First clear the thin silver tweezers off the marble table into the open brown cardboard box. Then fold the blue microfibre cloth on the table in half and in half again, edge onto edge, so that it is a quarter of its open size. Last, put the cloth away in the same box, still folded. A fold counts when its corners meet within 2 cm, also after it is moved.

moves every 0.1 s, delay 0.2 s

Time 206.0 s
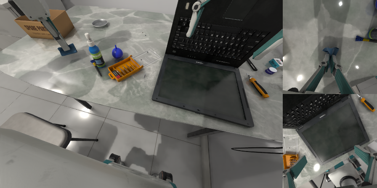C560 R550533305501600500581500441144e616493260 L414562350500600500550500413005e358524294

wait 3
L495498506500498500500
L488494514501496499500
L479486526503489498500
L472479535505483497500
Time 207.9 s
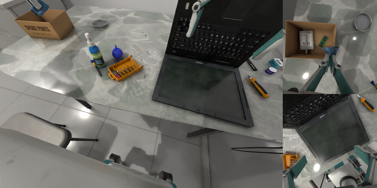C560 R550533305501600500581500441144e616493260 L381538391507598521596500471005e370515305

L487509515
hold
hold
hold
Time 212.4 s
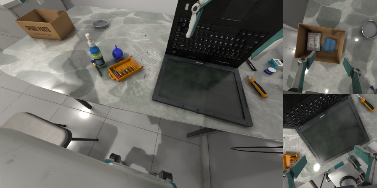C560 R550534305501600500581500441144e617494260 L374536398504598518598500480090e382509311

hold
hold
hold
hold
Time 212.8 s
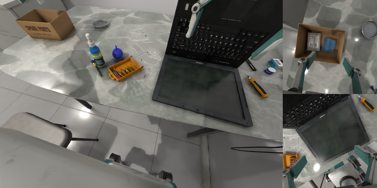C560 R550534305501600500581500441144e617494260 L374536398504598518598500480090e382509311

done
